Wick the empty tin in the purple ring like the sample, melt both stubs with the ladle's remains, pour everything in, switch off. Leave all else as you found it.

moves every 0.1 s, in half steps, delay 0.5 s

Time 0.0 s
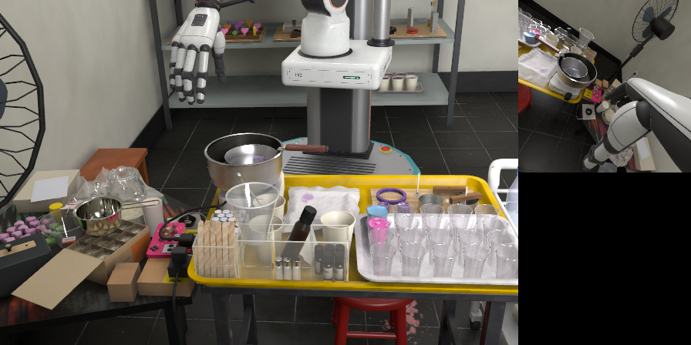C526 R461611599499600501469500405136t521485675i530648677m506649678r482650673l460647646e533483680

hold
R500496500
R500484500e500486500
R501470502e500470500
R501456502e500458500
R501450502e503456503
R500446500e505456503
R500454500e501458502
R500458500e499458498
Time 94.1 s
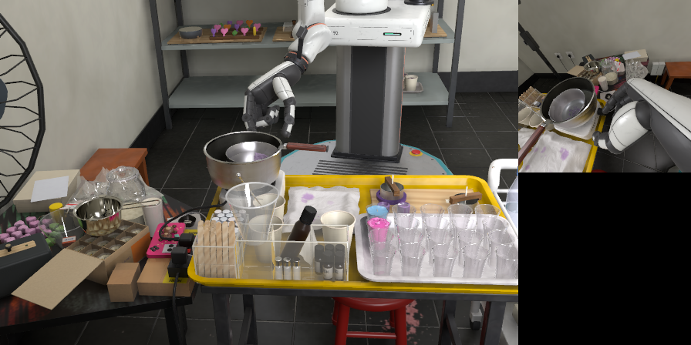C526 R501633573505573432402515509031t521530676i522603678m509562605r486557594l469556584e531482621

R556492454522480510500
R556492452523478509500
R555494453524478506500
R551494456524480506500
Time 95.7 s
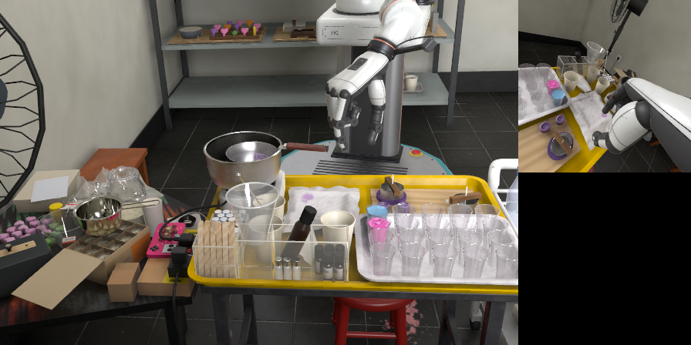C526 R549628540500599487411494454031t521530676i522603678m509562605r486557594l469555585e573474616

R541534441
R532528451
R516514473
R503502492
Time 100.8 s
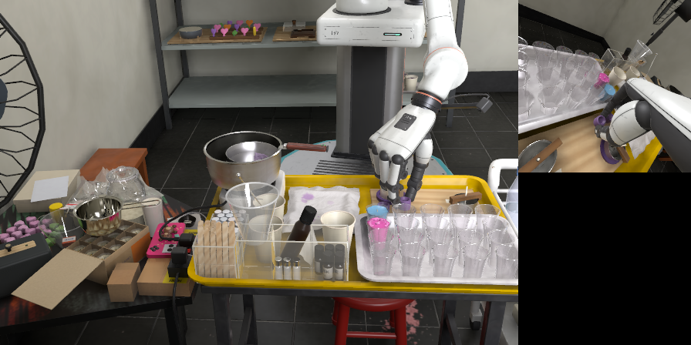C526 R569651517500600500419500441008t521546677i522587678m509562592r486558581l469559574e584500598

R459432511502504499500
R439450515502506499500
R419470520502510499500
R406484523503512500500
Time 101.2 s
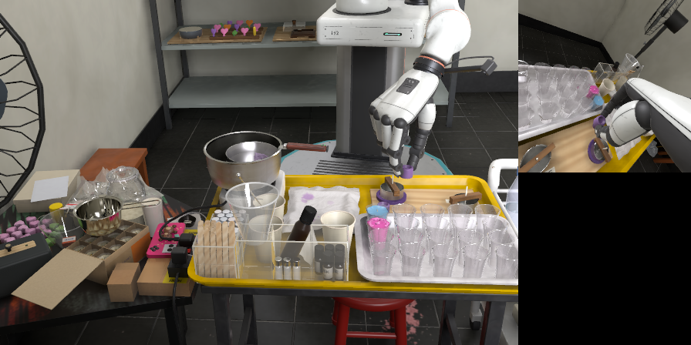C526 R568630517500600498420499440008t521546677i522587678m510564589r486560580l469559572e582486607

R396496526504512499500
R393496526503512500500
R393498526501512502500
R393498526501512502500
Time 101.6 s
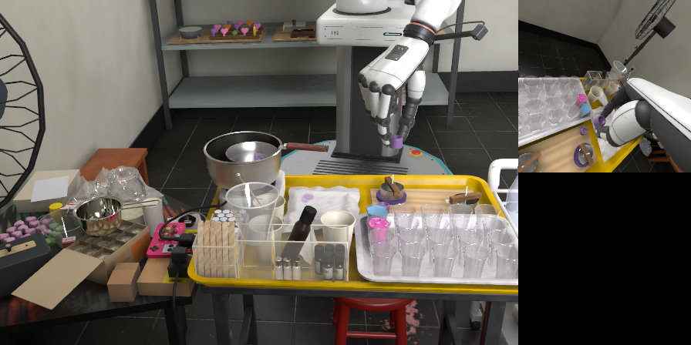C526 R560615519500600498418498443009t521546677i522587678m510564589r485561579l469559572e578476614

R393498526498512501500
R395496525498512501500
R393498526498512504500
R395500525498512504500
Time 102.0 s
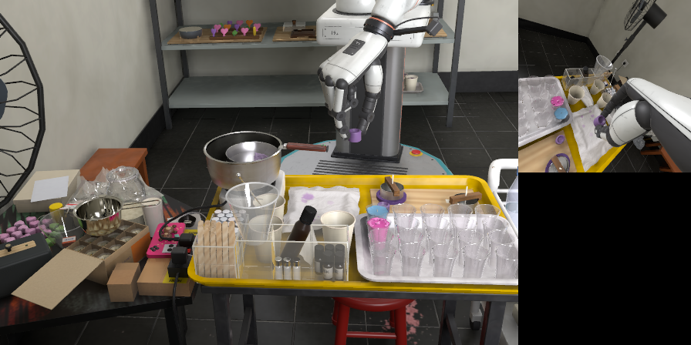C526 R539613524501600500413501450009t521546677i522587678m510564589r485561579l469559572e568474616

R400504525498512504500
R406510523498510504500
R428530517498508504500
R446550514500506503500
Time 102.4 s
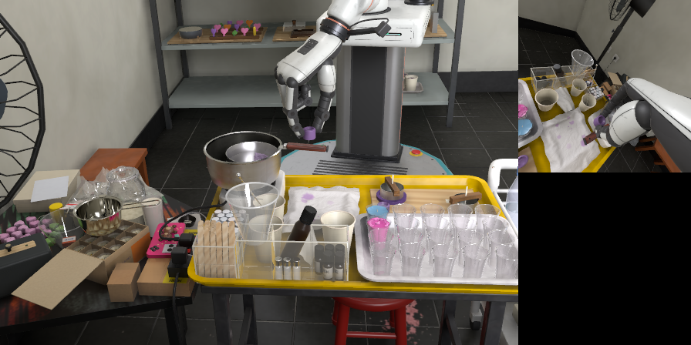C526 R516613529501600500409501458009t521546677i522587678m510564589r485561579l469559572e558473618

R470570508500504500500
R489574502502502499500
R498568501
R502548499
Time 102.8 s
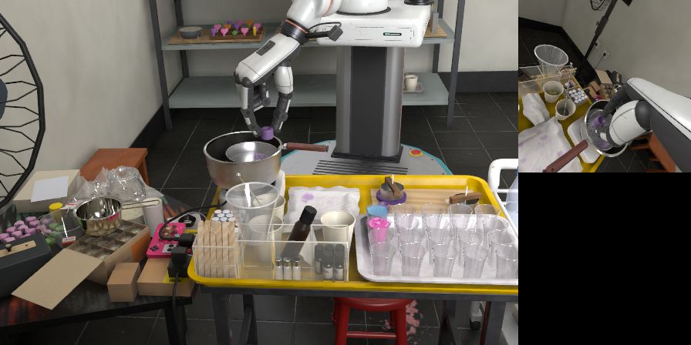C526 R494615534499600499406499465009t521546677i522587678m510564589r485561579l469559572e549475618

R503526500
hold
hold
hold
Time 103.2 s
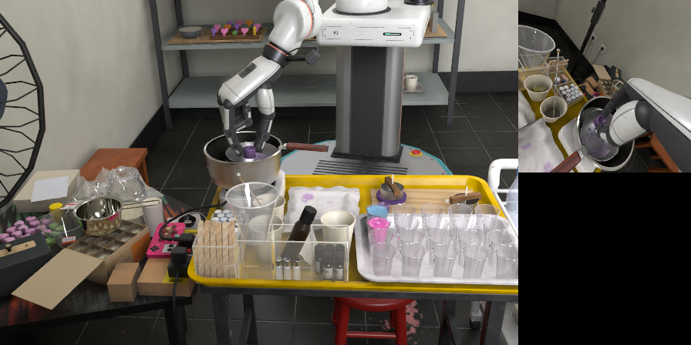C526 R486628536500600500405500468009t521546677i522587678m510564589r485561579l469559572e543484613

R500498500
Rt502508498i501493498
Rt500503499i500498499l500500501
Rt500499500i500501500l500500501
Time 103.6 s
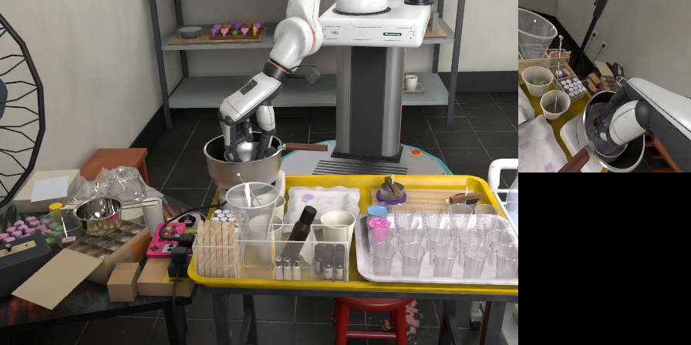C526 R486635536500600500405500468009t521546677i522587678m510564589r485561579l469559572e542489610

Rt500498500i500501500l501500500
Rt500498500i500501500l501500500
Rt500498500i500502500
Rt500495500i500505500m500499502r500499502l500499502
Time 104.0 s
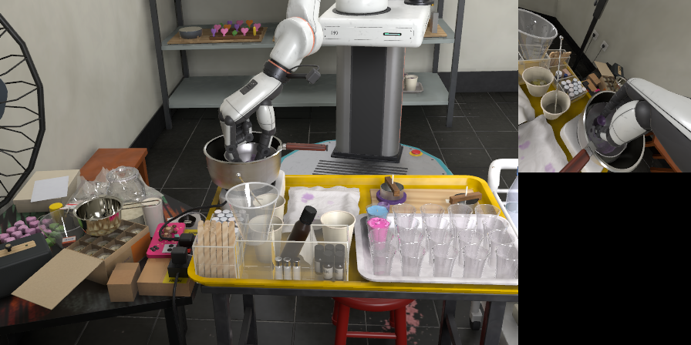C526 R486635536500600500405500468009t521546677i522587678m510564589r485561579l469559572e542489610

Rt500490500i499511500m500501505r500500505l500500504
Rt500489500i499511500m500498509r500499506l501497507
Ri499509500m499499505r501495507l501499504
Ri500505500m499498509r500497508l501498507
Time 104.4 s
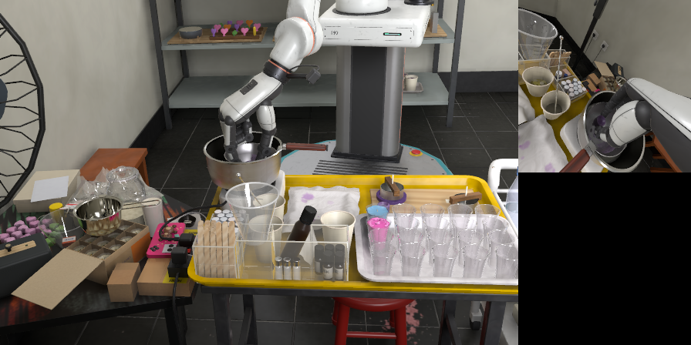C526 R486635536500600500405500468012t521544677i522589678m510564589r485561579l469559572e542489610

Rt500497500m499500508l501499506
Rr500501504l501498504
Rt501496500i500503500r500500503l501500502
Rt501495500l501500501
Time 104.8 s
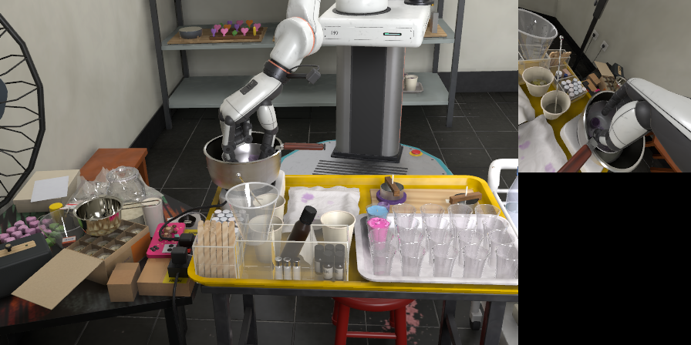C526 R486635536500600500405500468025t521535677i521598678m510564594r485561584l469558576e542489610

Rt501495501m500500501
R501496502t500494501i499504500
R501494502t500494501
R500488500t500494501
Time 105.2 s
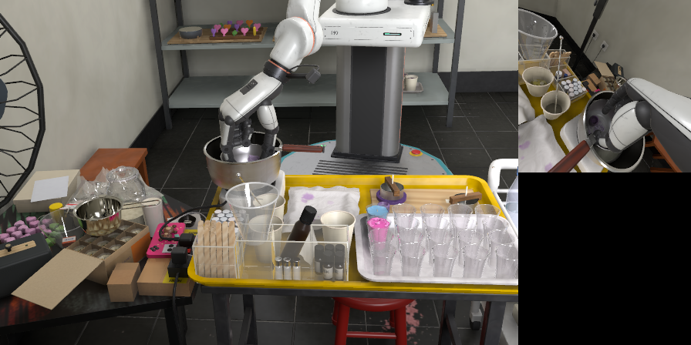C526 R486635536500600500405500468027t521533676i522601678m509562604r486558592l469556583e542489610

R498470501i499504501
R501448502
R506428500498500501500t500501499i500499500
R516422500500502503500t500503499i500497499
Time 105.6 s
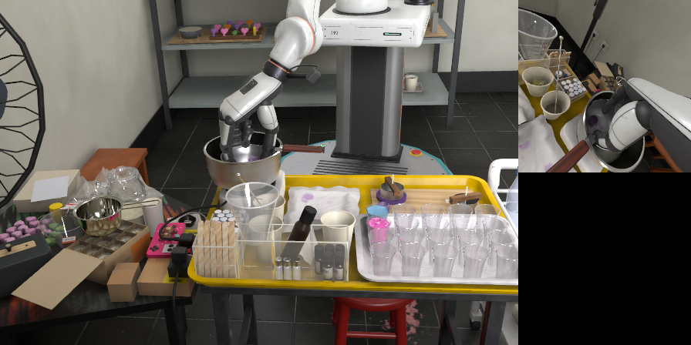C526 R486635536500600500405500468027t522532676i522601678m509562605r486557594l470556584e542489610

R536430493500504503500
R559448486t500502500i500498500
R581472480502502499500
R598488476502504496500
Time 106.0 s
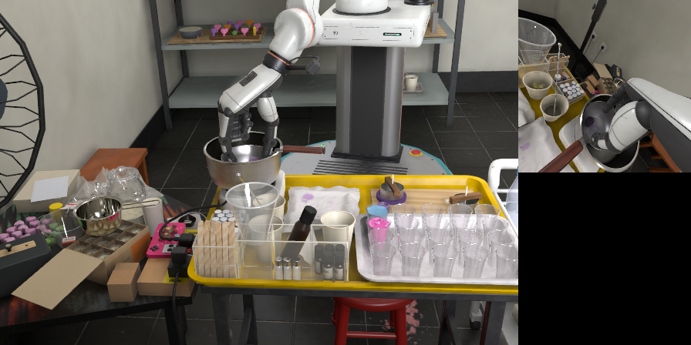C526 R486629536499600500405499468035t521527677i521605679m509562605r486557594l470556584e543485612

R607498474502504496500
R607500474502504496500
R608500473503504497500
R608500473502504499500
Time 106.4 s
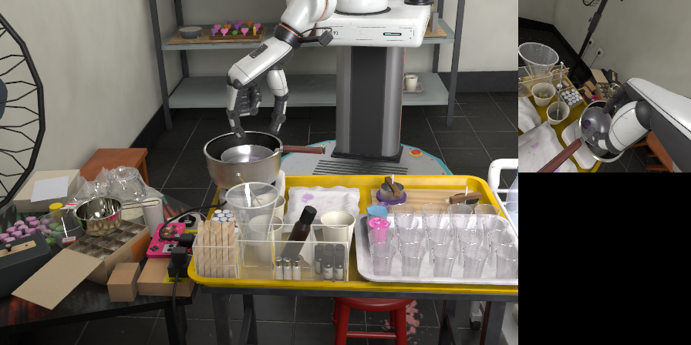C526 R493615534498600499405497470031t521530676i521603678m509562605r486557594l470556584e549476617

R608500473500504497500
R608502475499504496500
R601506476499502498500
R592514478499502498500
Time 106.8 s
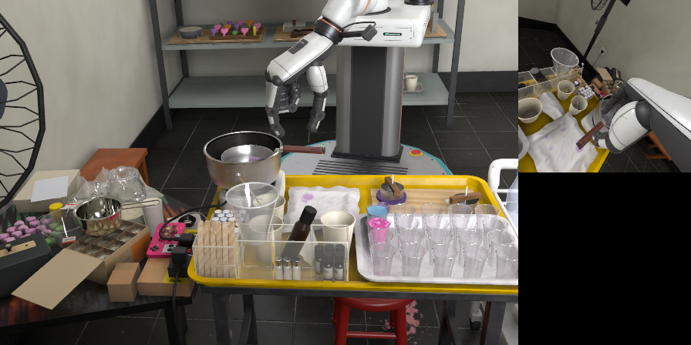C526 R515613529499600499404499473030t522531677i522603678m509562605r486557594l470556584e560476615

R577532482
R556550486500502497500
R533572493502502499500
R517586496502502499500
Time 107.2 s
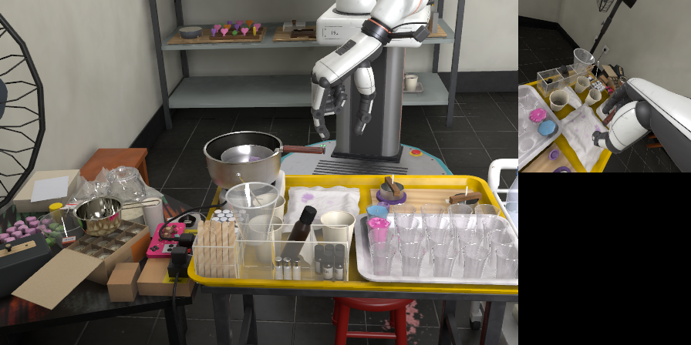C526 R538613522500600499403500477030t522531677i522603678m509562605r486557594l470556584e570478612

R506584500
R500568503
R498538501
hold
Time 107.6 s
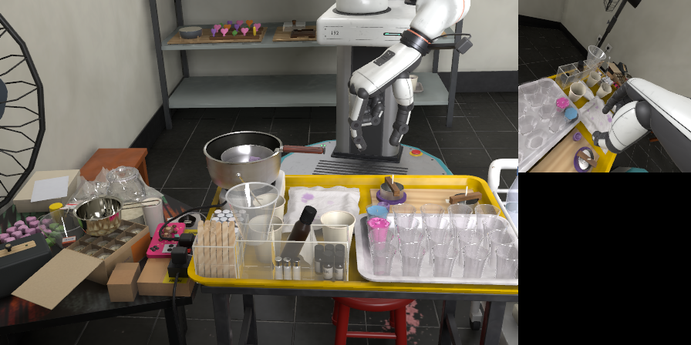C526 R555620518500600499402500478030t522531677i522602678m509562605r486557594l470556584e579485607

hold
hold
R498522504500502500500t500502500i500497500
R500546506t500504500i500495500
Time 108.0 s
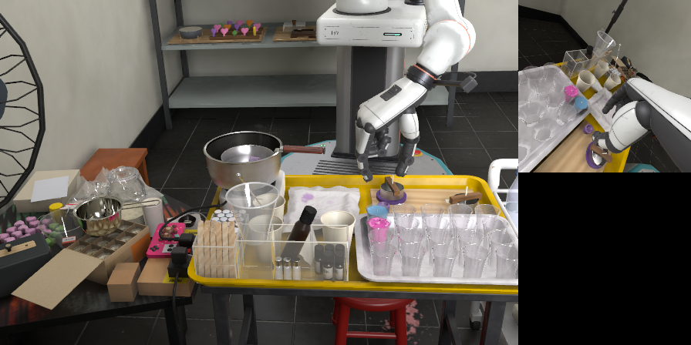C526 R558638517500600501402500479030t522531677i522602678m509562605r486557594l470556584e581497599

R501550504t500504500
R500538503t500504500i500495500
R500530503t500504500
R500528503t500508498i500491498m500500499r500500499l500500499
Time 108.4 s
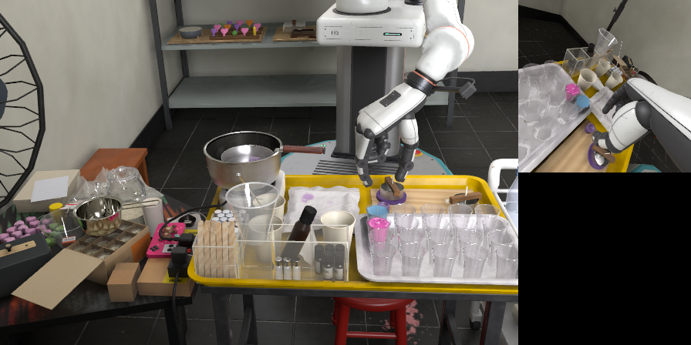C526 R558639517500600500402500479030t522531677i522602678m509562605r486557594l470556584e581498599

R500526503t499501500i499498500m500500501r501500500l500499500
R498522501t500506499i500492499m500500499r500500499l500500499
R498512501t501515497i502485496m500500496r500500496l501501497
Rt500499500i500502500m500500501r499500500l501500501
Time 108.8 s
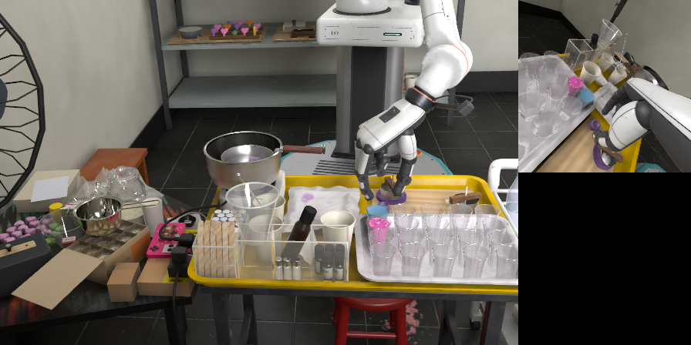C526 R558649518500600501402500480024t522535677i522598678m509562605r486557594l470556584e581505596

Rm500500502
Rt499492502i498510502l500500502
Rt500496501i499504501r500500501l500500501
Rt500502500i499498500
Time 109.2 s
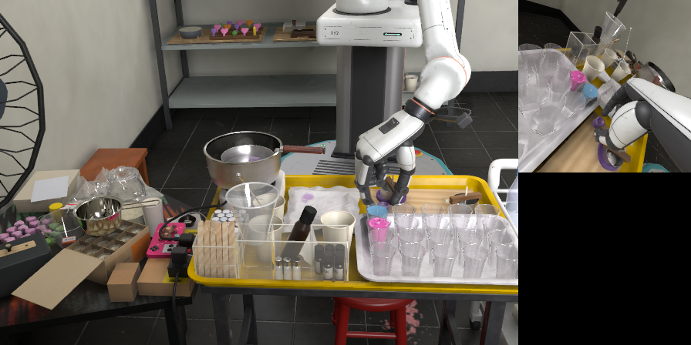C526 R558655518500600501402500480017t521539676i522593678m509561605r486557594l470555584e582509594

Rt500507500i500494500
Rt500506500i500494500
Rt500504500i500494500
Rt500504500i500494500
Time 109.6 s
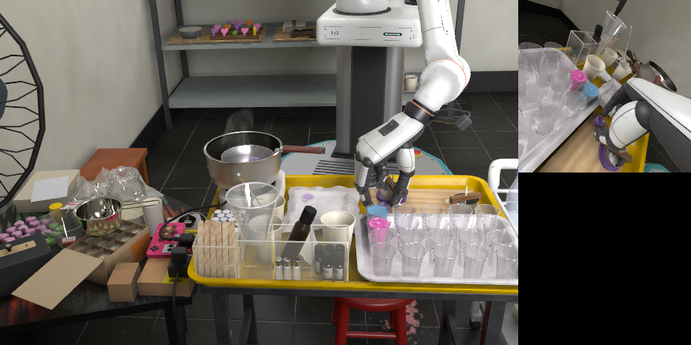C526 R558655518500600500402500480018t521539676i522595678m509562605r486557594l470555585e582510594

Rt500504500i501494500m499500500
Rt500499500i500498500
Rt500503499i501495498m500500499r500500499l500500499
Rt501507498i501492497m501500496r500500496l501500496
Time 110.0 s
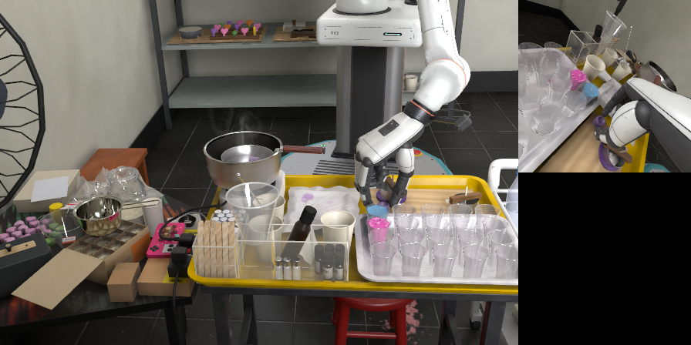C526 R558655518500600500402500480013t521543677i522591678m509562605r486557594l470555585e582510594

Rt501511497i501490497m501500495
Ri501492498r500500496l502501496
Rt501511497i501491498m500500495r500500496l501501496
Rr500500496
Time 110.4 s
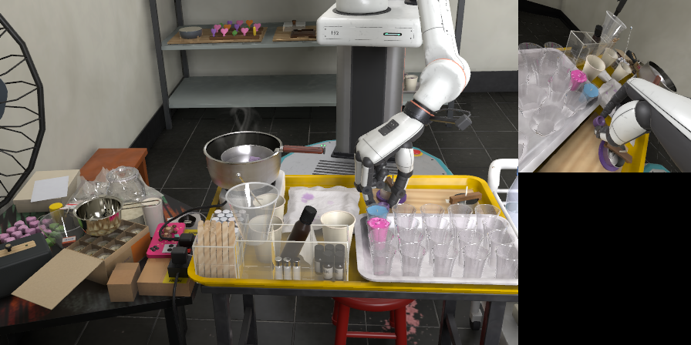C526 R558655518500600500402500480009t521544677i522587679m508562605r486557594l470555585e582510594

Rm500500496r500501496l500501497
Rm500500496r500501496l500501497
R498496501
R498480501i502490497m500500496r500501496l500501497
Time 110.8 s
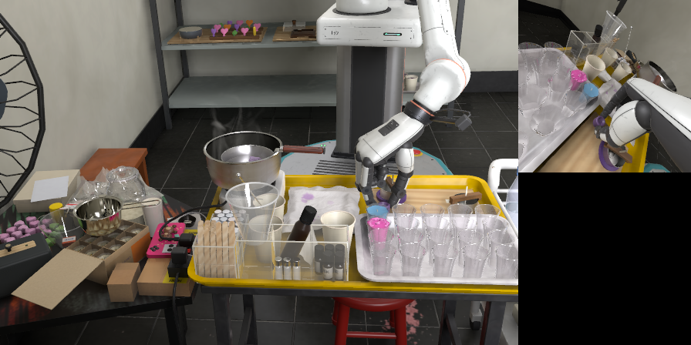C526 R558655518500600500402500480008t521544676i522586678m509562601r486557590l470556581e582510594

R498458501m500500496l500501497
R500432500
R500416503500500500500m500501497r499502498l500501498
R500404503
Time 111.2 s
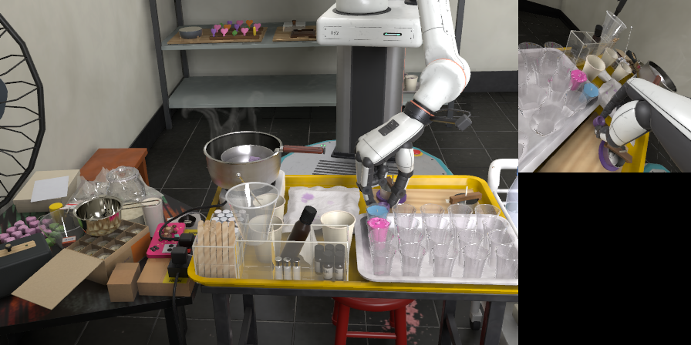C526 R558655518500600500402500480008t521545676i522586678m509562596r486557585l470557577e582510594

R498398504500498500500
R493400504499498498500i501490497m500501499r500502499
R484408506499498498500
R468426512500498500500
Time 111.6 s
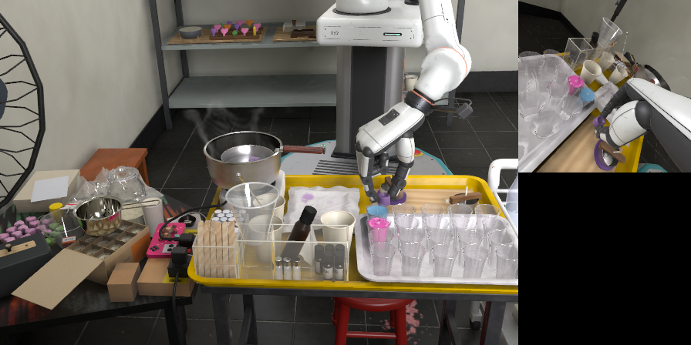C526 R558647518500600500402500480008t521545676i522586678m510562591r486558581l469558573e581504596

R452444518500496500500
R430464523
R416482528503498500500
R407494533504498502500
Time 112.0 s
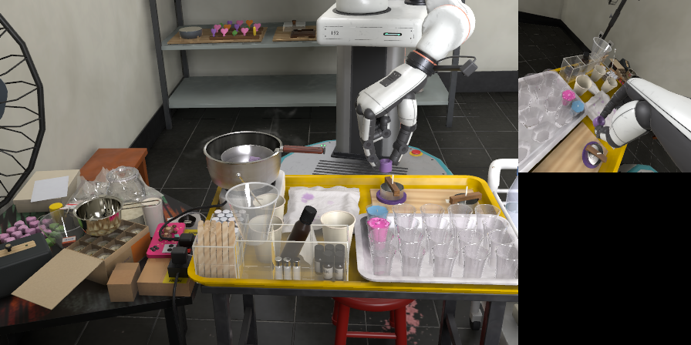C526 R557627518500600498402500479009t521545676i522586678m510563590r486560580l469559572e580489604

R402496534501498502500
R400496534501496502500
R400498534501496502500
R402498534498496501500
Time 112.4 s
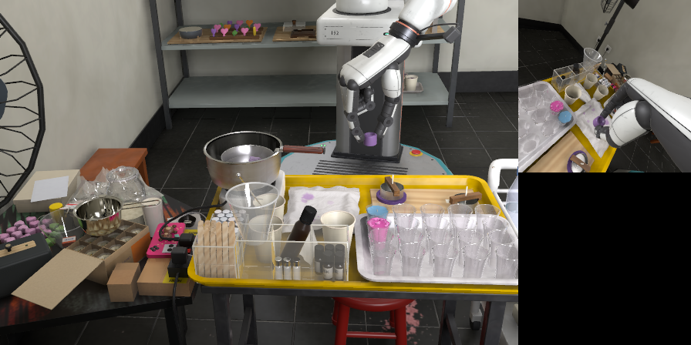C526 R547614521501600498403500477009t521545676i522586678m510564589r486561580l469559572e574479611

R402498534497496503500
R401496535498496504500
R402498534498498504500
R410506530498498504500
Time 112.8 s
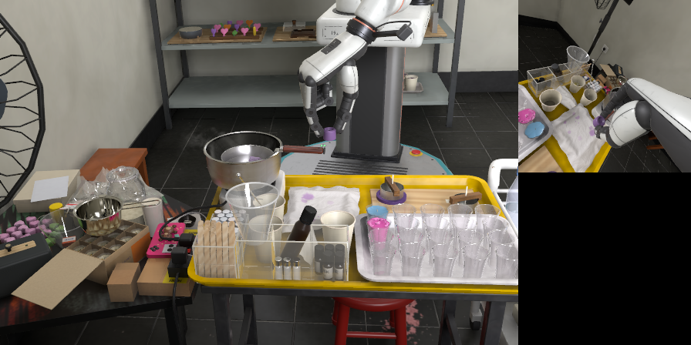C526 R526613528500600500403500474009t521545676i522586678m510564589r486561580l469559572e565475615

R419516528498498504500
R436536521500498503500
R454552514500498500500
R475568508
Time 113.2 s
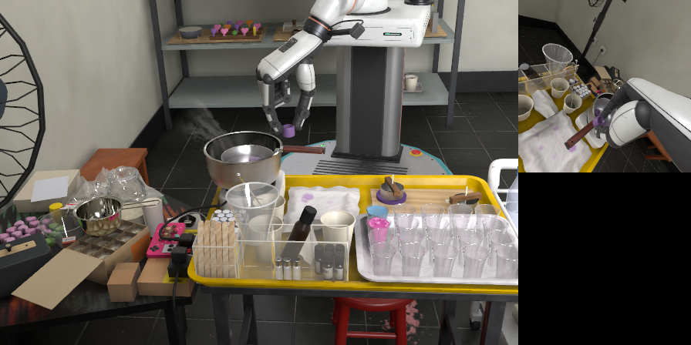C526 R505613536500600500404500471009t521545676i522586678m510564589r486561580l469559572e555473619

R490572504499498498500
R498564501
R500544500
R504524499
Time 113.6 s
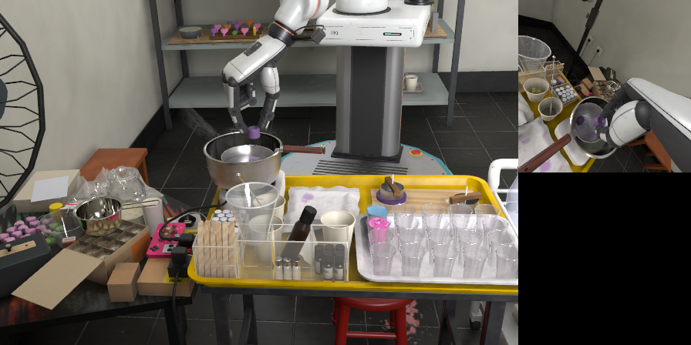C526 R488617541499600500405499469009t521545676i522586678m510564589r486561580l469559572e546475620

hold
hold
hold
hold
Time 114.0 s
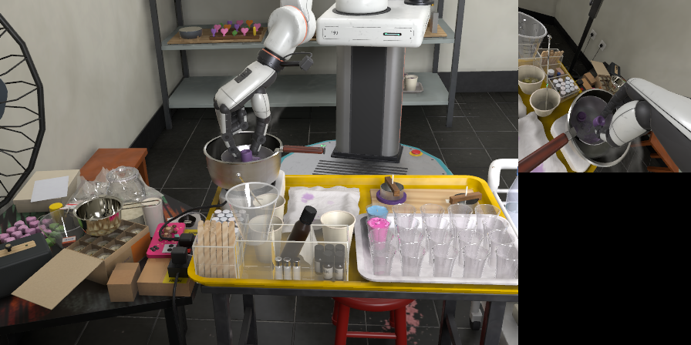C526 R484632543501600500405501468009t521545676i522586678m510564589r486561580l469559572e540484614

hold
hold
hold
R501498502t502509498
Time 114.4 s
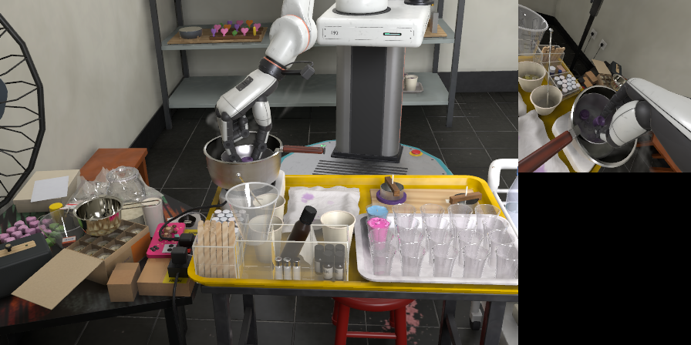C526 R484635542500600500405500468009t521545676i522586678m510564589r486561580l469559572e540486612

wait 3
Rt500505499i500495499
Rt499500500i500501500
Rt500499500
Rt500498500i500501500
Rt501498500i500502500
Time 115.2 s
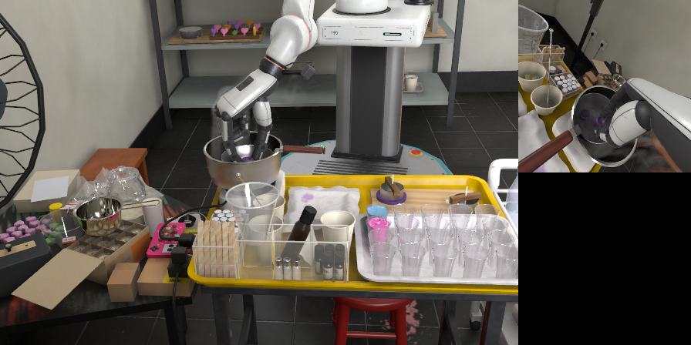C526 R484635542500600499405500468009t522545676i522586678m510564589r486561580l469559572e540486612

Rt500497500i499503500
Rt500492500i499509500m500497504r500497504l501498505
Rt499488500i499513500m500499505r500496505
Rt500491500m499499511r500497509l501498508
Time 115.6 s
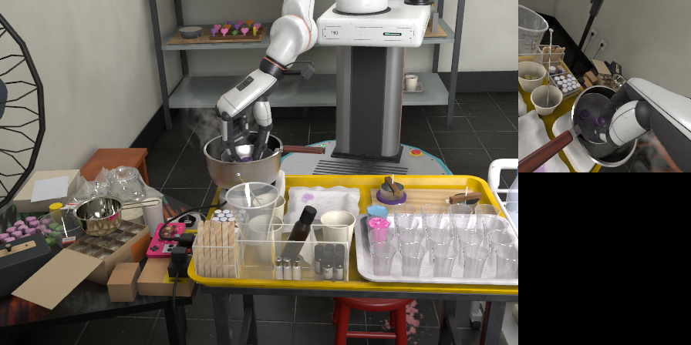C526 R484635542500600499405500468011t522543677i522588679m510564589r486561580l469559572e540486612

Rm499501507r500499505l501499506
Rt499497500i500504499m499500504r500500504l500500504
Rt499497500m500500503r500500503l500500502
Rt499496500i500502500m500500503r500500503l500500503
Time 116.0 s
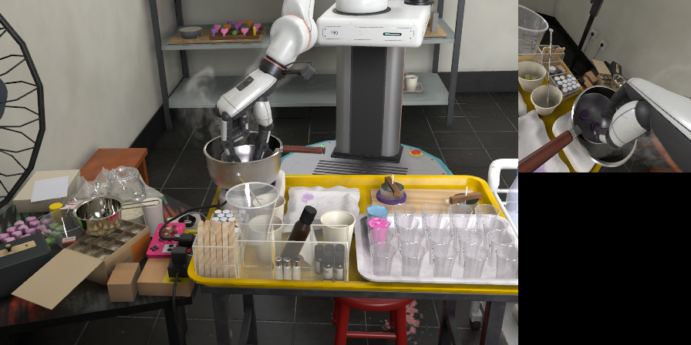C526 R484635542500600499405500468017t522539677i521591679m510563590r486560580l469559573e540486612

Ri500503501m500500503r500500503l501499503
Rt499495501i499504501m500500503r500500503
Rt499494501m500500503
R501496502i499504500m500500503
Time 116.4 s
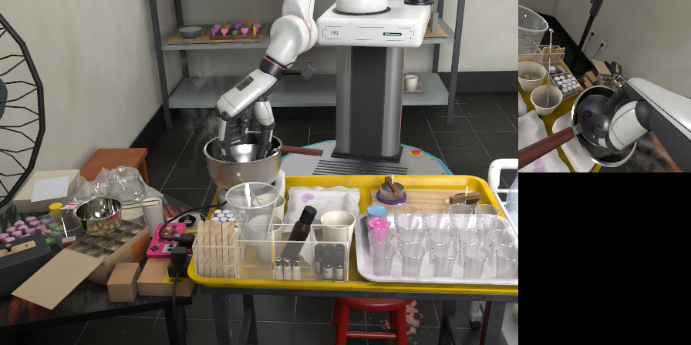C526 R484635542500600499405500468027t522533676i521600678m509562599r486557588l469556581e540486612

R501494502
R500482500t499494500i499505500
R498466501i500504500
R498448501
